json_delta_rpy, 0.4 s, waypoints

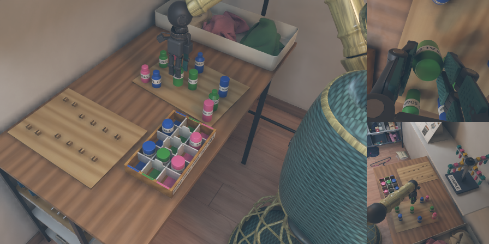R 705 -5 941, 0 0 -100, 16 -99 0, 40. Camera 58 753 1726, 42 -53 -74, -76 -65 3

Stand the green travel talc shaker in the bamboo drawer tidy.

{"arm": {"position": {"x": -66.9, "y": 68.5, "z": 11.0}, "rotation": {"roll": -0.1, "pitch": 0.1, "yaw": 0.0}, "grip": 0.33}}
